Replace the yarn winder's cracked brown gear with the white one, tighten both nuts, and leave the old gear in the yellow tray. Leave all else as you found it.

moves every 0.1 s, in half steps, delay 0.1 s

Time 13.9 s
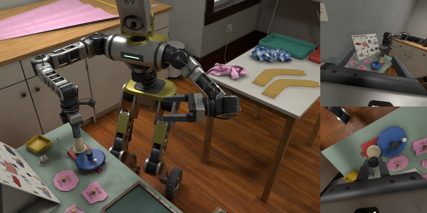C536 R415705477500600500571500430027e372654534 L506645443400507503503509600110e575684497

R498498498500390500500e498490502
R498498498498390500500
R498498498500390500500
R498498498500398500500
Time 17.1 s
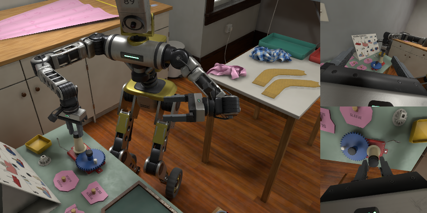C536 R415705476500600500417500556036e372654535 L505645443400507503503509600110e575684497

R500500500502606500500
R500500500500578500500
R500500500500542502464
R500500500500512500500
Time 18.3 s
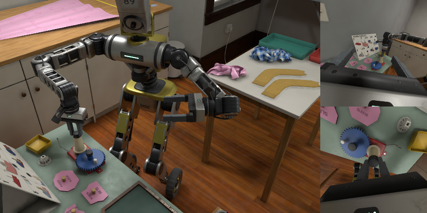C536 R415705476500600500400500497027e372654534 L506645443400507503503509600110e575684497

R498500500500388500500
R498500500500388500500
R498500500500386500500
R498500500500386500500
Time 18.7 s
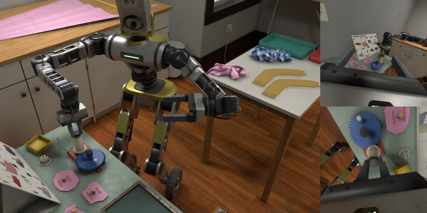C536 R415705476500600500435500424027e372654534 L506645443400507503503509600110e575684497

R498500500500388500500
R496500500502388500500
R496500500502386500500
R496500500500386500500
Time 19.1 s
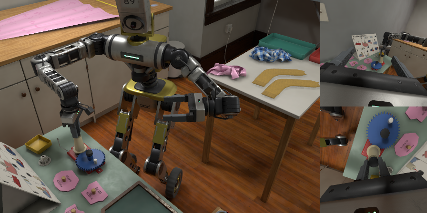C536 R415705477500600500513500401027e372654535 L506645443400507503503509600110e575684497

R496500500500386500500
R496500500502388500500
R496500498502388502500
R498500498500386502500
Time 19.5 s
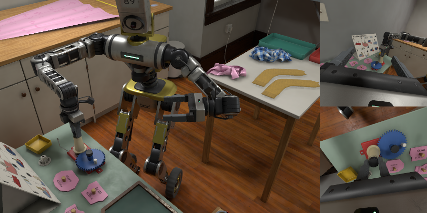C536 R415705477501600500582500443027e372654535 L506645443400507503503509600110e575684497

R498500498500386502500
R498500498500388502500
R498500498500394502500
R498500498500432502500
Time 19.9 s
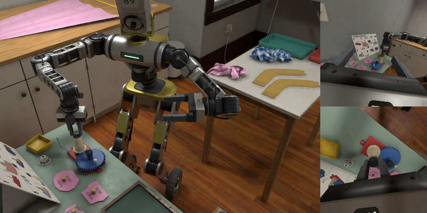C536 R415704477500600500598500521027e372654535 L505645443400507503503509600110e575684497

hold
hold
hold
R498500498498506502514
R498500498498520502510e498492502
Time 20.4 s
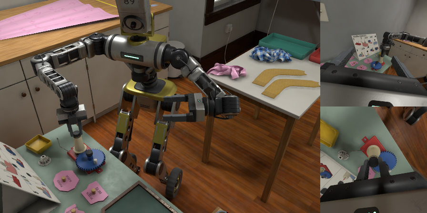C536 R415704477500600501595499531027e372654535 L506645443400507503503509600110e575684497

R500500500500556500500
R500500500500590500500
R500500500500608500500
R500500500500612500500
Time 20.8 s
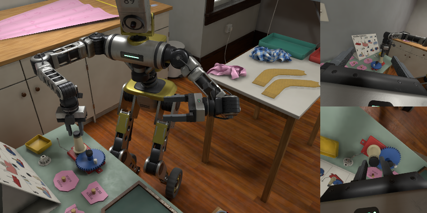C536 R415705476500600500599500484037e372653535 L506645443400507503503509600110e575684497

R502500500500612500500
R500500500500610500500
R500500500500610500500
R500500500500610500500
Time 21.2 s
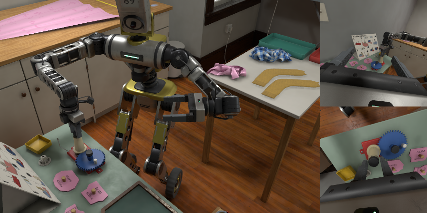C536 R415705476500600500556500417037e372653535 L506645443400507503503509600110e575684497

R500500500500610500500
R500500500500612500500
R500500500500612500500
R500500500500610500500e498494502
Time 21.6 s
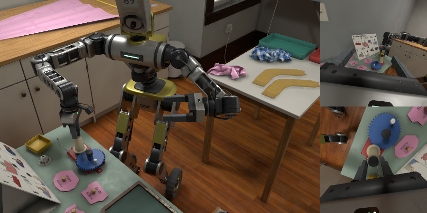C536 R415705477500600500477500403037e372654535 L505645443400507503503509600110e575684497

R500500500500610500500
R500500500500610500500
R500500500500612500500
R500500500500612500500
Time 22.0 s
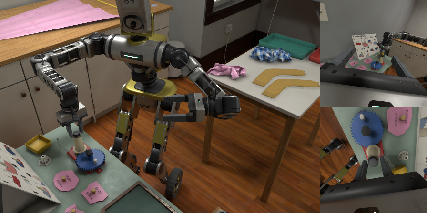C536 R415705477500600500414500450037e372654535 L506645443400507503503509600110e575684497

R500500500500610500500
R500500500500610500500
R500500500500610500500
R500500500500610500500
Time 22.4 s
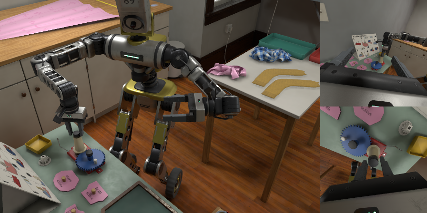C536 R415704476500600500404500529037e372654535 L505645443400507503503509600110e575684497

R500500500500612500500
R500500500500612500500
R500500500500610500500
R500500500502604500500
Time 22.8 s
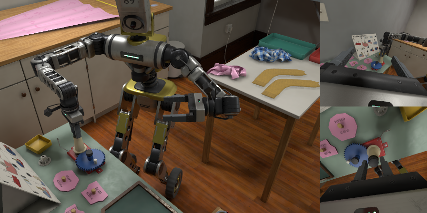C536 R415704476500600500456500590037e372655535 L505645443400507503503509600110e575684497

R500500500502576500500e500494500
R500500500500544500464
R500500500500514500500
R500500500500488500500
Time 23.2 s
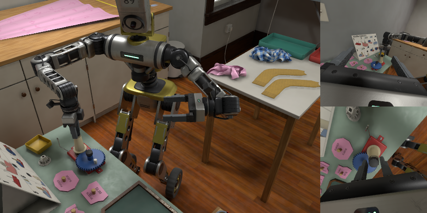C536 R415704477500600500502500600027e372654535 L506645443400507503503509600110e575684497

R500500500500446500500
R500500500500408500500
R500500500500390500500
R500500500500388500500
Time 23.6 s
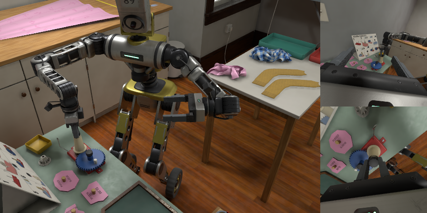C536 R415704476500600500457500590027e372654535 L506645443400507503503509600110e575684498

R500500500500386500500
R500500500500386500500
R500500500500386500500
R498500502500386500500
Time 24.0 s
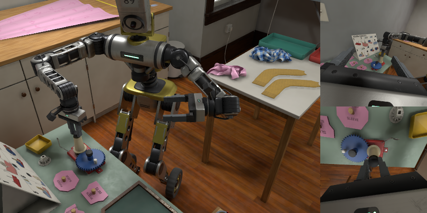C536 R415704476500600500404500528027e372654534 L506645443400507503503509600110e575684498

R498500502500386500500
R498500502500388500500
R498500502500388500500
R498500500500386500500
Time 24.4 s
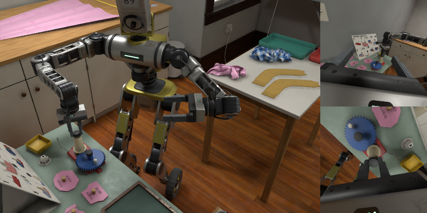C536 R415704476500600500415500448027e372654534 L506645443400507503503509600110e575684498

R498500500500386500500
R496500500500388500500
R496500500500388500500
R496500500500386500500
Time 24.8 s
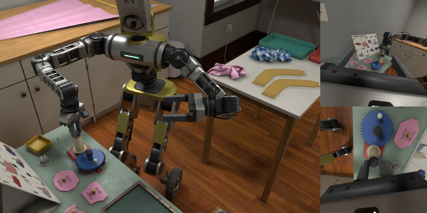C536 R415704476500600500481500402027e372653534 L506645443400507503503509600110e575684498

R496500500500386500500
R496500500500386500500
R496500498500388500500
R496500498500388500500
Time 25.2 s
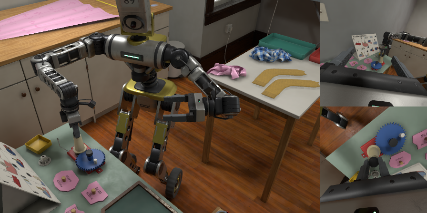C536 R415704477500600500561500421027e372653534 L506645443400507503503509600110e575684497

R496500498500388500500
R496500498500386500500
R498500498498386500500
R498500498498394500500
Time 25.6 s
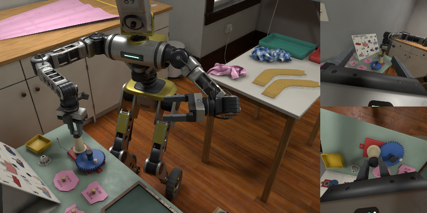C536 R415704477500600500600500492027e372653535 L506645443400507503503509600110e575684497

R498500498500434500500
R498500498500476500500
hold
hold
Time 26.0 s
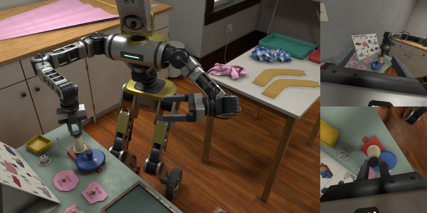C536 R415704477500600500595500532027e372653535 L506645443400507503503509600110e575684497

R498500498500508500515
R498500498500520500510
R500500498500556500500
R502500500500590500500
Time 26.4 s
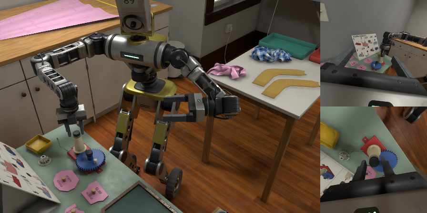C536 R415704476500600500598500521037e372653534 L505645443400507503503509600110e575684497

R502500500500608500500
R500500500500610500500e498496502
R500500500500610500500
R500498500500610500500
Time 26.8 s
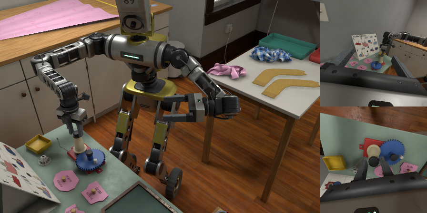C536 R415704476500600500584500446037e372653534 L505645443400507503503509600110e575684497

R500500500500612500500
R500500500500612502500
R500500500500610500500
R500500500500610500500
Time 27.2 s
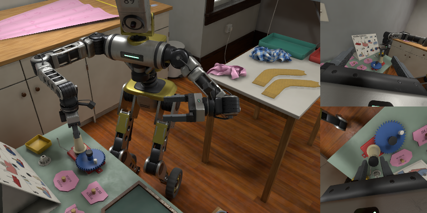C536 R415704476500600500518500402037e372653534 L505645443400507503503509600110e575684497

R500500500500612500500
R500500500500612500500
R500500500500610500500
R500500500500610500500
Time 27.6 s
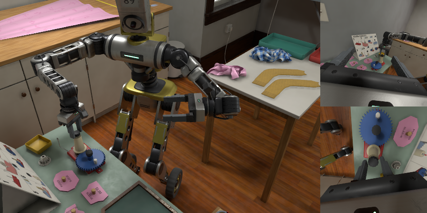C536 R415704476500600500440500420037e372654534 L506645443400507503503509600110e575684497

R500500500500610500500e498494502
R500500500500610502500
R500500500500612502500
R500500500500612500500
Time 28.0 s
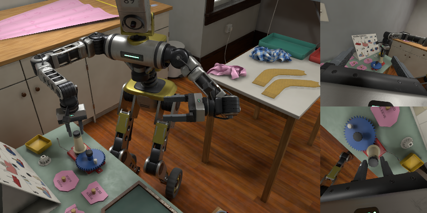C536 R415704476500600500401500488037e372653534 L506645443400507503503509600110e575684498

R500500500500610500500
R498500500500610500500
R500500500500610500500
R500500500500612500500
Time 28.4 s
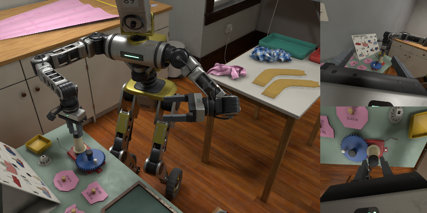C536 R415704476500600500423500564037e372654535 L506645443400507503503509600110e575684498

R500500500500612500500
R500500500500604500500
R500500500500576500500
R500502500500542500464
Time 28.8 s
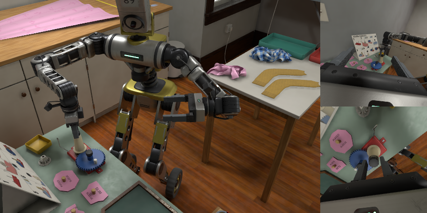C536 R415704476500600500490500600037e372655535 L505645443400507503503509600110e575684498

hold
R500500500500490500500
R500500500500450500500
R500500500500414500500
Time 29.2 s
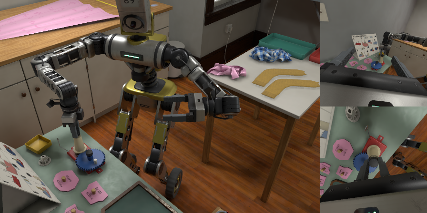C536 R415704477500600500494500600027e372655535 L505645443400507503503509600110e575684498

R500500500500396500500
R500500500500394500500
R500500500500394500500
R500500500500394500500
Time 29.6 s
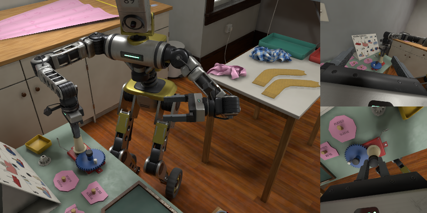C536 R415704476500600500428500569027e372654535 L506645443400507503503509600110e575684498

R500500502500396500500
R500500502500396500500
R498500502500394500500
R498500502500394500500
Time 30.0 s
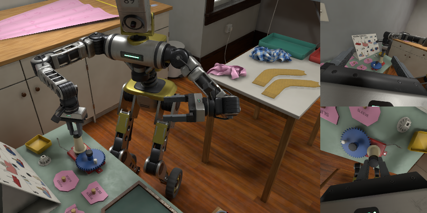C536 R415704476500600500400500499027e372654534 L506645442400507503503509600110e575684498

R498500502500394500500
R498500502500394500500
R498500502500396500500
R496500502500396500500
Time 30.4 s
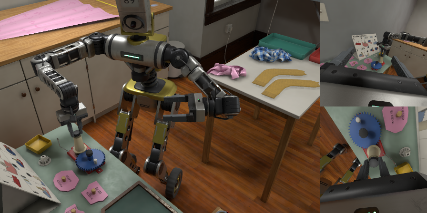C536 R415704476500600500430500429027e372654534 L506645443400507503503509600110e575684498

R496500500500394500500
R496500500500394502500
R496500500500396502500
R496500500500396500500
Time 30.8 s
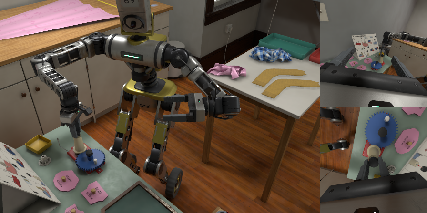C536 R415704477500600500500500400027e372654534 L506645443400507503503509600110e575684498

R496500500500394500500
R496500498500394500500
R496500498498396500500
R496500498498396500500
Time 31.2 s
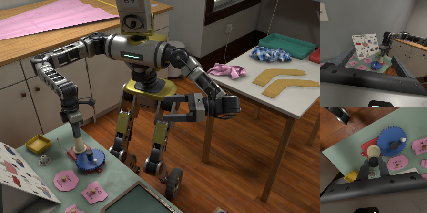C536 R415704477500600501570500429027e372653535 L506645443400507503503509600110e575684498

R496500498498394500500
R496498498498402500500
R498496498500438500500
R498492498
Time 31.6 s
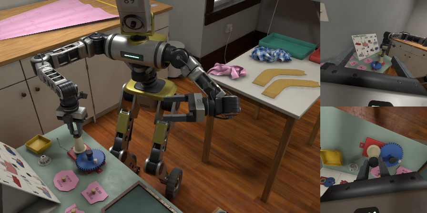C536 R415704477501600500600499493027e372653535 L505645443400507503503509600110e575684498

R498492498
hold
hold
hold
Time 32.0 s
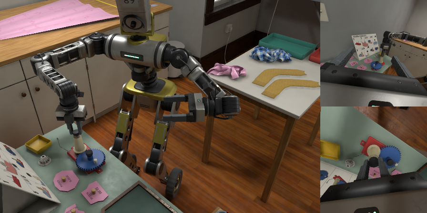C536 R415703477500600501600500497027e372653534 L506645443400507503503509600110e575684498

R500486498
R498472502498506502500
R492466516498526502500
R488472532500550500500
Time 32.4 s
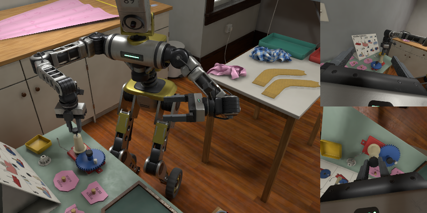C536 R414698478499600500599501488027e371650535 L506645443400507503503509600110e575684498

R484494540500564498500e474490530
R484518544502572498500e470500536
R484534542502574500500e472516534
R486540540500574500500e476520534
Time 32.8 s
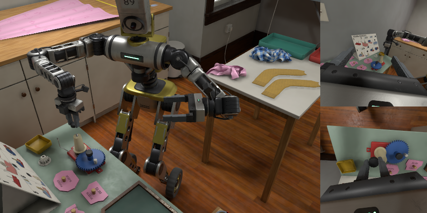C536 R411700487500600500581500441027e365651542 L505645443400507503503509600110e575684497

R486546536500576500500
R486548532500576500500
R488550528500574500500
R488550528500574500500
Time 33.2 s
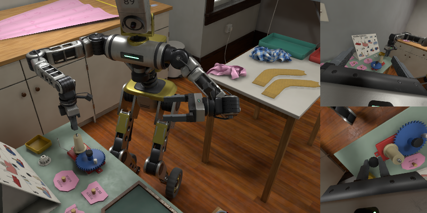C536 R408710494500600500538500408027e361656549 L506645443400507503503509600110e575684497

R490550526500574500500
R490550526500572500500
R492550522500564500500
R492546518500552500500
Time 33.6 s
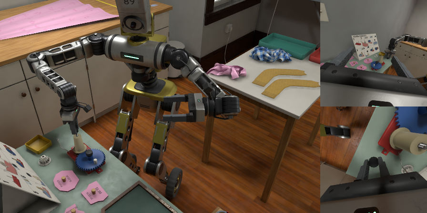C536 R406721499500600500487500401027e359661554 L505645443400507503503509600110e575684497

R496538512500532500500
R498528506
R500514502500502500500
hold
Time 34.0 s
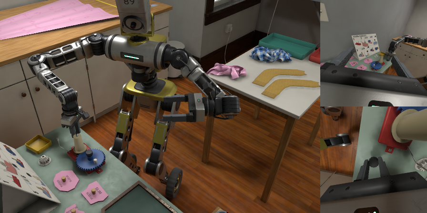C536 R405727501500600500473500404027e358664555 L505645443400507503503509600110e575684497

R500500500
hold
R500502500
R500510500
R500520500
R500524500
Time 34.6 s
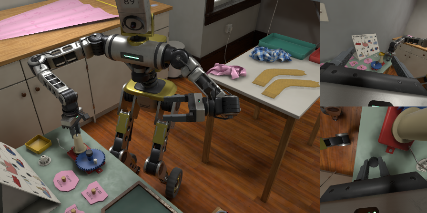C536 R405730501500600500473500404027e359665555 L505645443400507503503509600110e575684497

R500522500
R500516500
R500510500500500500514
R500504500500500500512
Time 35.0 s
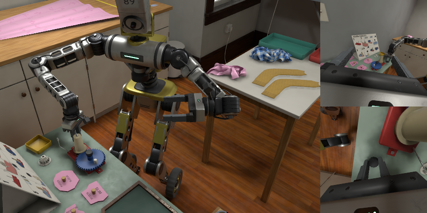C536 R405733501500600500473500404038e359667555 L506645443400507503503509600110e575684497

hold
hold
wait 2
R500488500
R500474498498504500500
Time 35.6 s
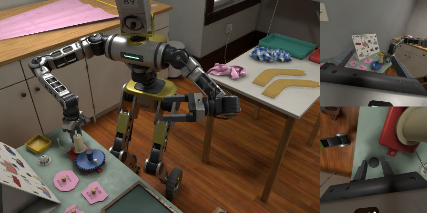C536 R405733501500600500473500404039e359666555 L505645443400507503503509600110e575684497

R502458496492516496500
R504450494484530492500
R506446488474542486500
R506446480466548480524
